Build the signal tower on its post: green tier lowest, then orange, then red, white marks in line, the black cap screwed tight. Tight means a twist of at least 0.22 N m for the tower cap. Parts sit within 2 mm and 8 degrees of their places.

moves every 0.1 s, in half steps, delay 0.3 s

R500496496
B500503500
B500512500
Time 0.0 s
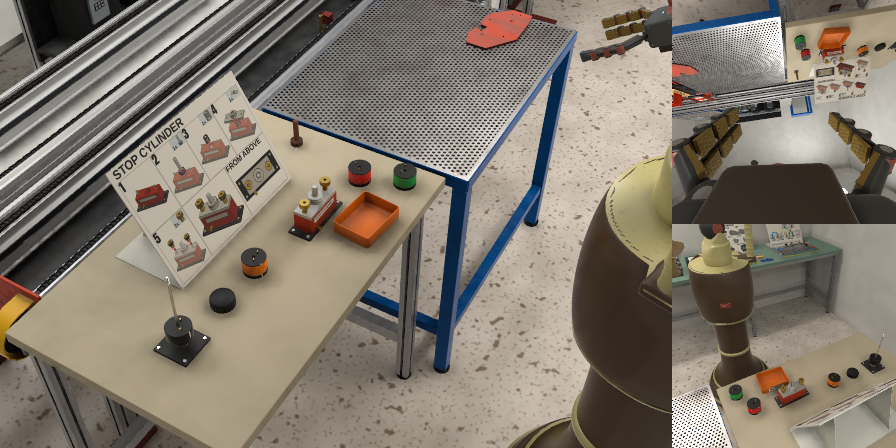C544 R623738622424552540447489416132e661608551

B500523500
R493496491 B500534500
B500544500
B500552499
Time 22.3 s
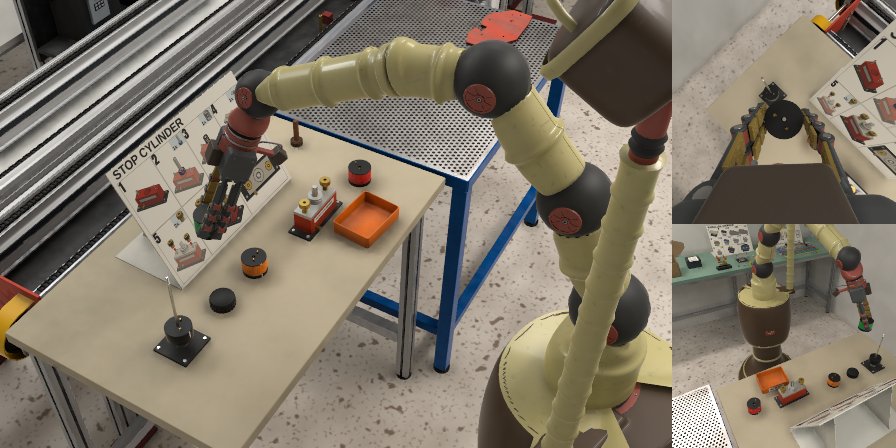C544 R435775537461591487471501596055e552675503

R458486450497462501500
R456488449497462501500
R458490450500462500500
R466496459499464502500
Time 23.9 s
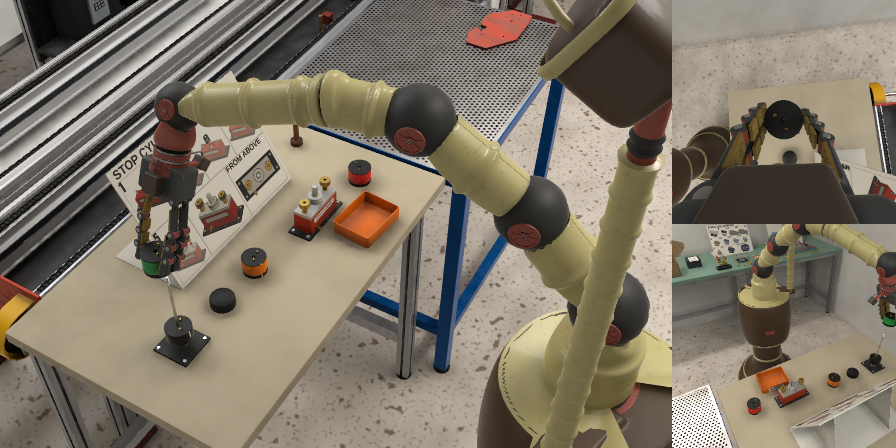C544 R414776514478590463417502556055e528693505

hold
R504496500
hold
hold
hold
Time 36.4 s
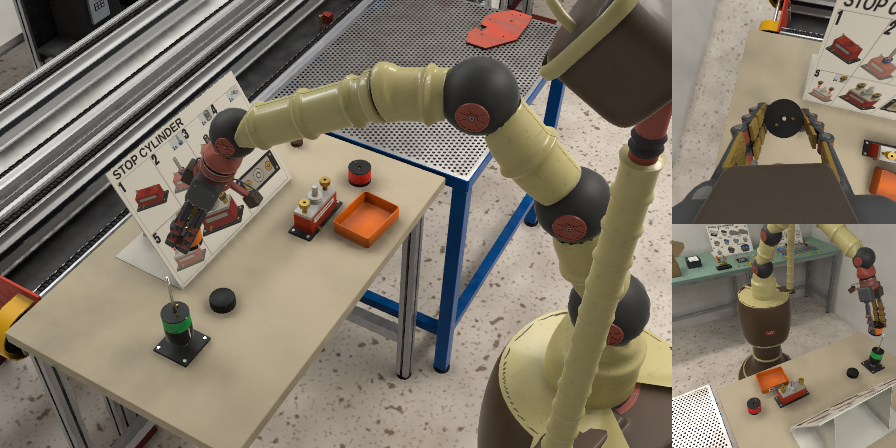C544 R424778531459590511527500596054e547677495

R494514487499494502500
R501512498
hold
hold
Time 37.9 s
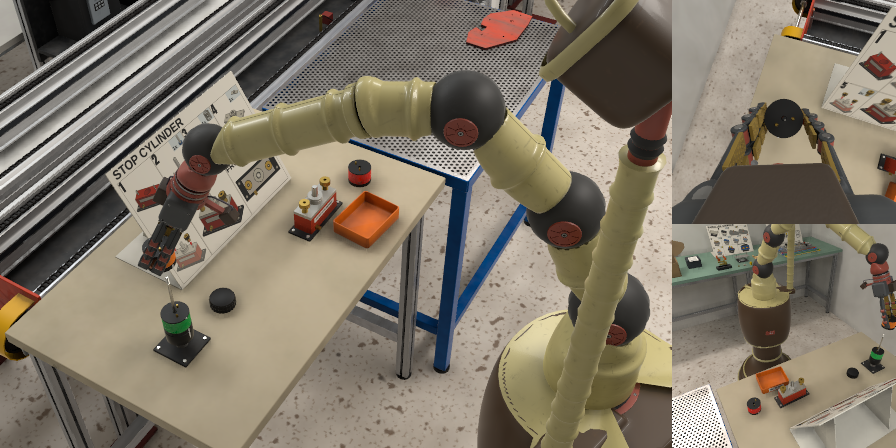C544 R415777518457590507519501598054e542679491

R507524500
R504520500
R503516499
R503514499
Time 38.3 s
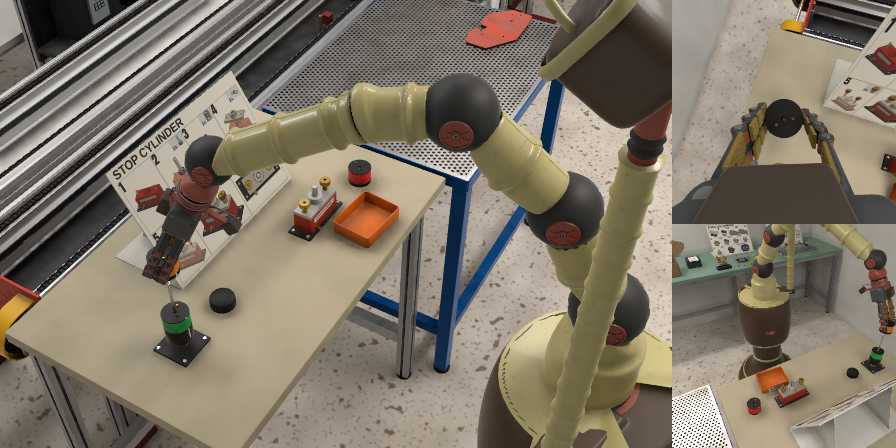C544 R416783518458590508519500598054e541680491

R503510499
R504506500
R504502500
hold
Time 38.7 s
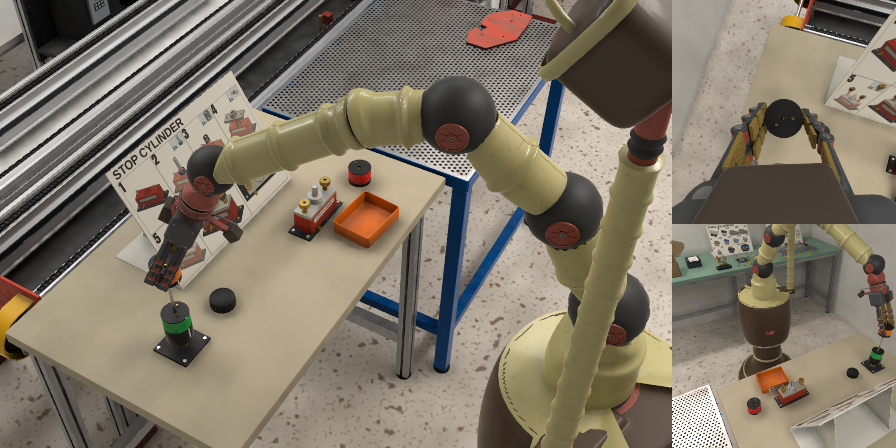C544 R416788518458590508519500598054e540682492

hold
R503510499
R503524499
R503544499
R502554501
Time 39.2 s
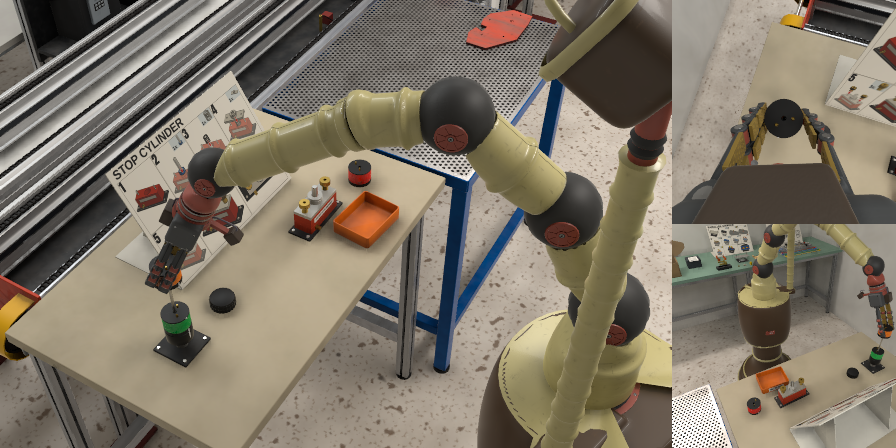C544 R416789518458590508519500598054e539682492

R504564500
R502582501
R502554501
R504528500
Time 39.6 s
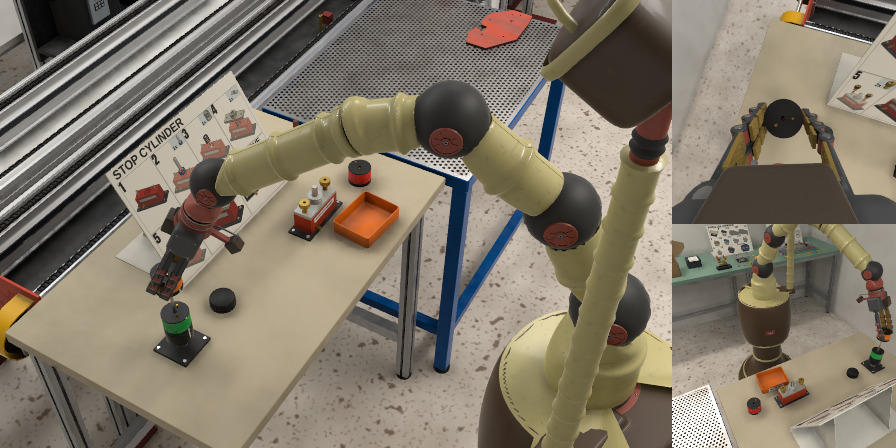C544 R416795518458590508519500598054e537684492

R503514499
R503514499
R503512499
R503510499
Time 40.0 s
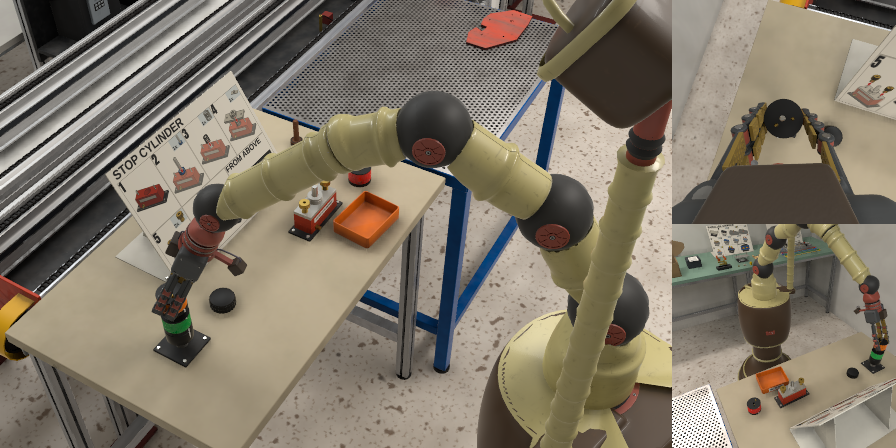C544 R416809518458590508519501598054e533689493

hold
hold
R503498502
hold
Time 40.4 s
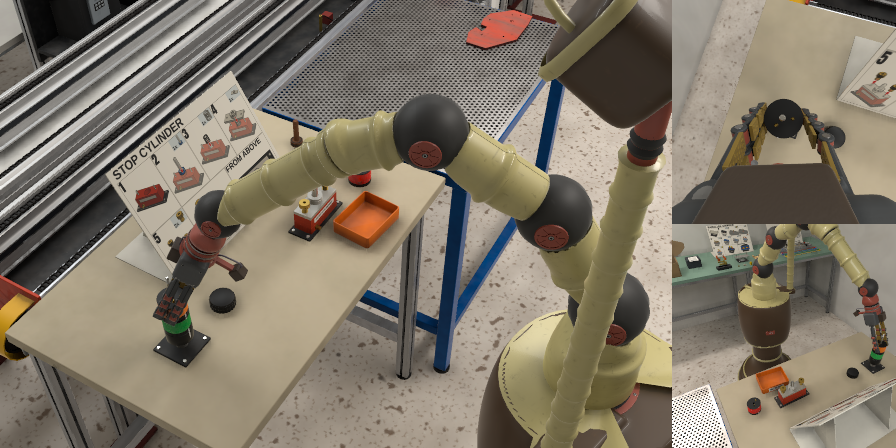C544 R416812518458590508519501598054e531691494

R503498502500500500526
R503496499
R503494499
hold
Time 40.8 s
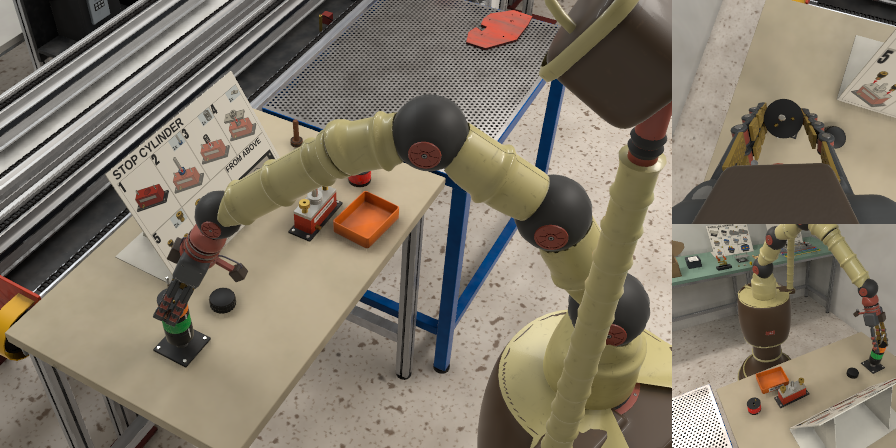C544 R416813518458590507519501598054e531691494

hold
hold
hold
hold
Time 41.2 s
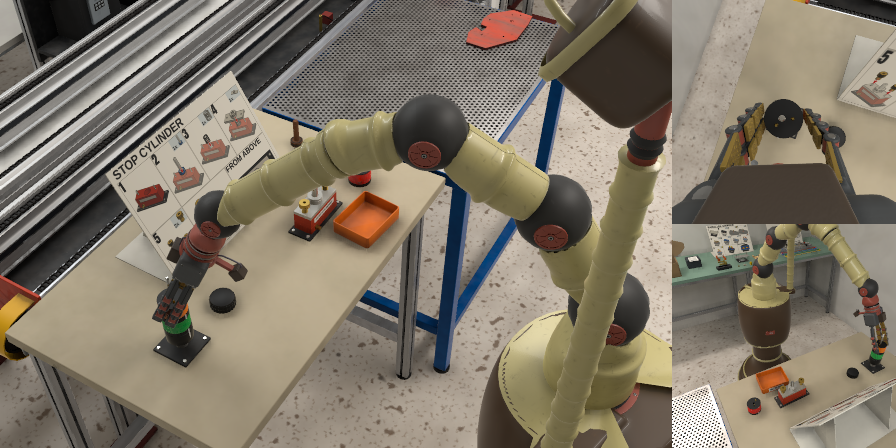C544 R416813518458591508519501598063e531691494

hold
R510480499
R518462497
R528438496502504501500
R540424495500508500500
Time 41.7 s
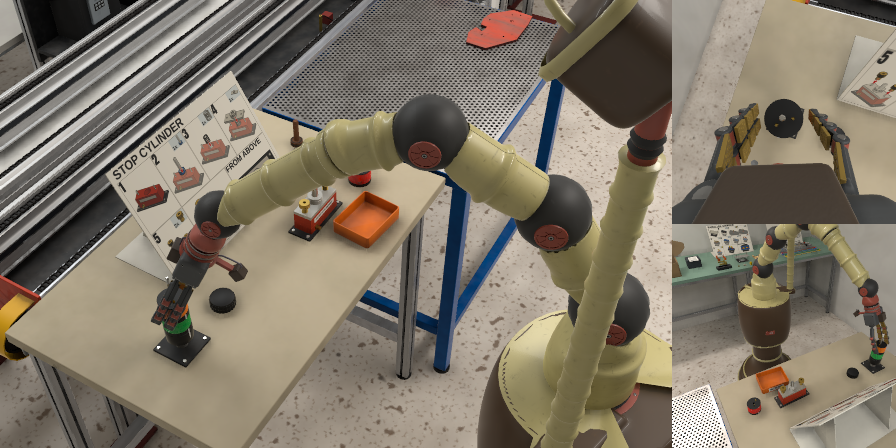C544 R416813518458591508519501598080e531691494

R546410501500520500500
R550412513500530500500
R550440545501534498500
R548474579499534497500
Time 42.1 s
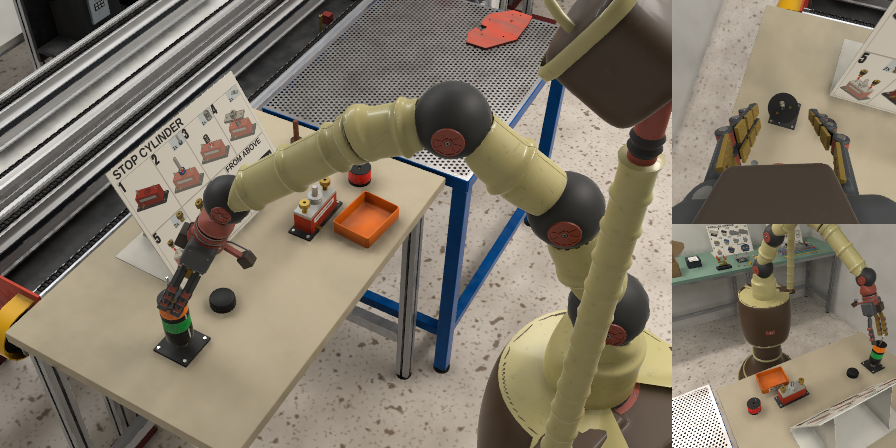C544 R422800517458590510523500597080e539684492

R544500602498534499500
R541508608500534500500
R544508607501534498500
R546506603501532498500
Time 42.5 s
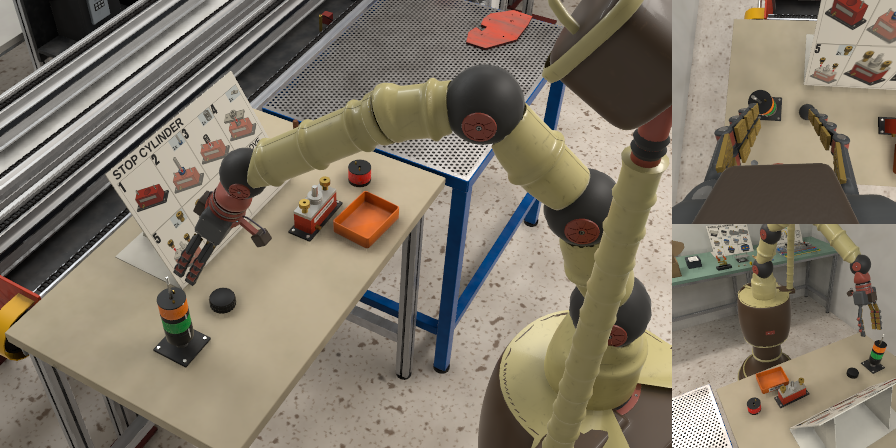C544 R432790528462590519546500589080e548677491

R546508603502532501500
R546510603502532501500
R548512604503534499500
R551512602503534499500
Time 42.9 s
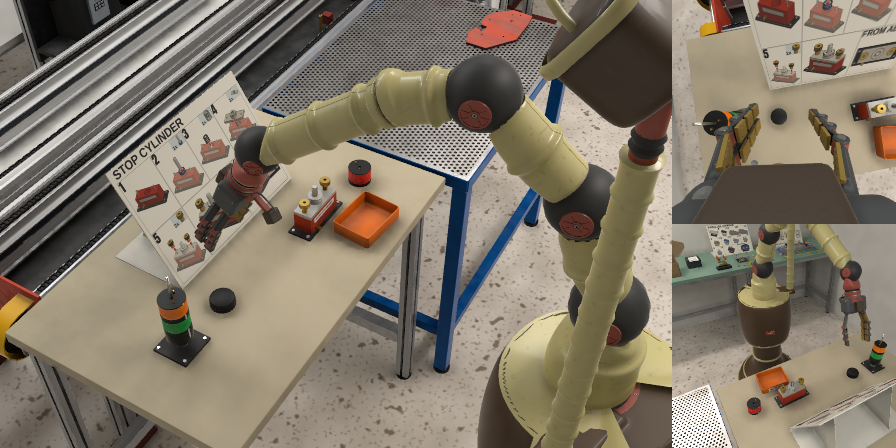C544 R439792548467591526563501578080e549677498

R555514600500534500500
R559514597500532500500
R562518596503532499500
R564520593503532499500
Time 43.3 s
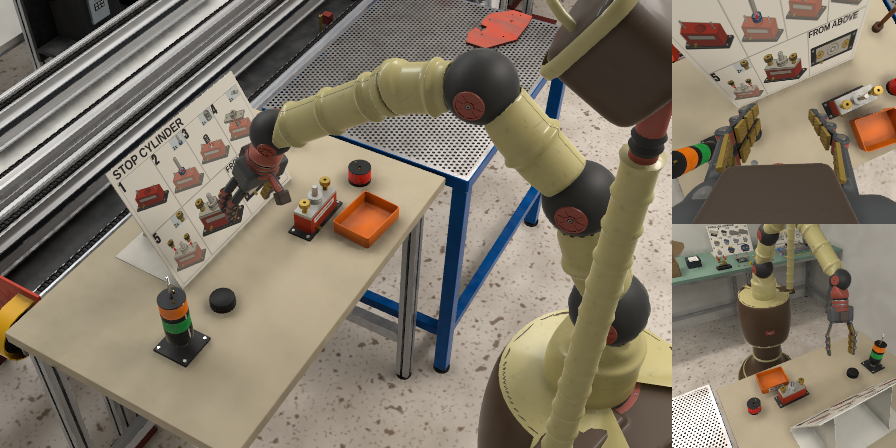C544 R450795572475590534581500558080e550680505

R566522590502534501500
R569522587502534501500
R573524585503532499500
R574526583501532498500
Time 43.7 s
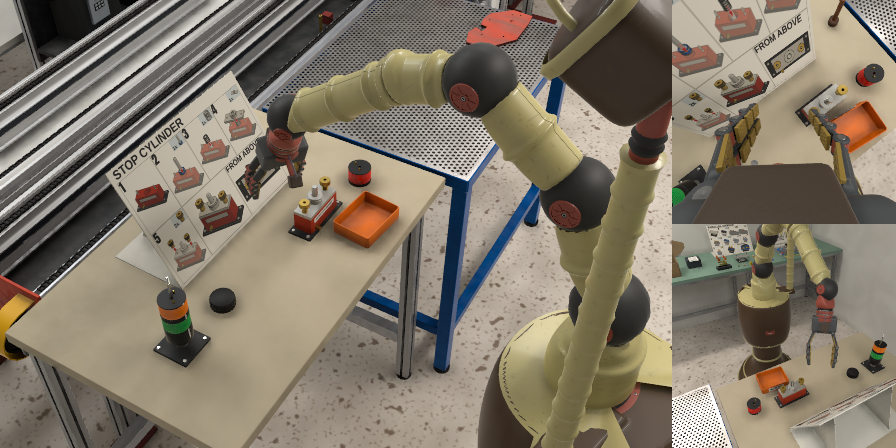C544 R461799589482591539591500541080e550682513

R576528579500532500500
R577530578502532501500
R578530576503532499500
R578528576501532498500
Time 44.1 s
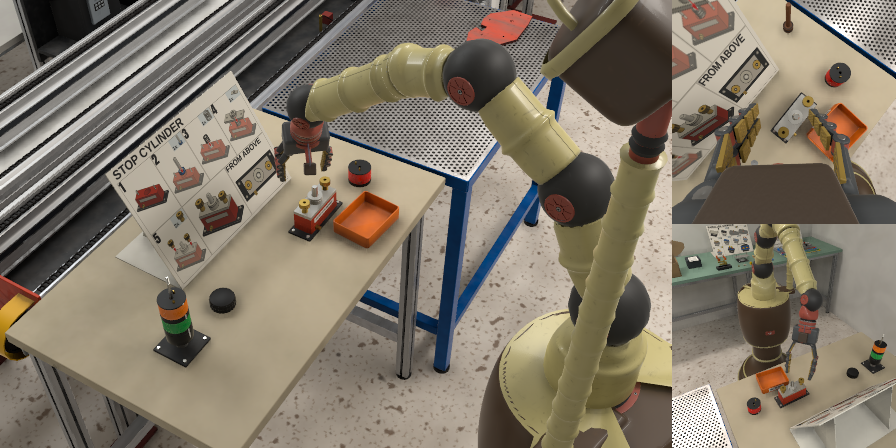C544 R476805607492590542598500518080e551686522

R578528576501532498500
R578530573503532499500
R566532562502528501500
R551534548502524501500
